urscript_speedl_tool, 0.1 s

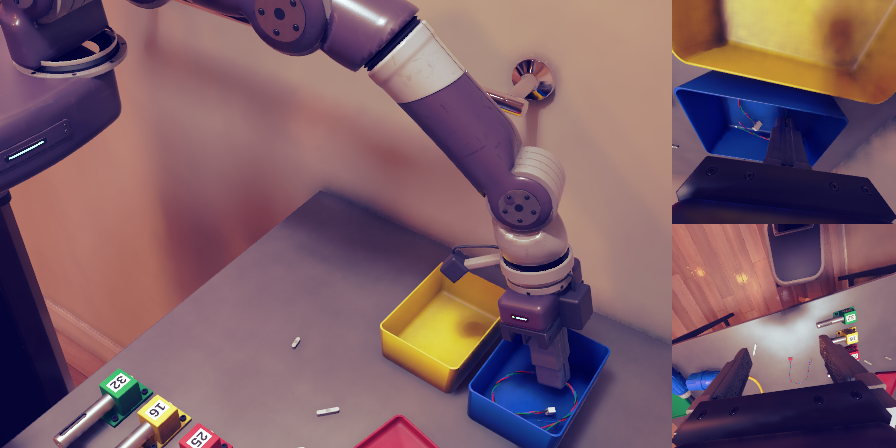R -348 463 373, 0 100 0, 68 0 73, 94. L 234 621 503, 25 95 -19, 60 1 80, 2. Base. Camera 648, 0 64 77, 100 0 0

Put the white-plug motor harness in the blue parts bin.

speedl(in_tool([0.000, 0.000, 0.000, 0.00, 0.00, 0.00]), a=5) # right
rq_move(0) # right
speedl(in_tool([-0.002, 0.000, 0.005, 0.00, 0.00, 0.00]), a=5) # left
rq_move(255) # left
set_base([0.000, 0.000, 0.00])
